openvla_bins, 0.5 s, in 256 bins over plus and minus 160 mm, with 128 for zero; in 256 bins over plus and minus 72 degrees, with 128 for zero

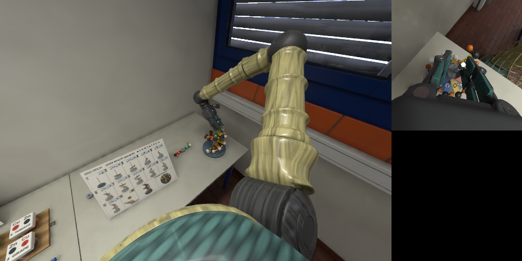R 154 -31 903, 55 78 29, -51 59 -63, 33. Base. Head -42 43. Camera 841, 0 -73 -68

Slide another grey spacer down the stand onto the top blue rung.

127 127 129 128 128 128 108 128 128 128 128 128
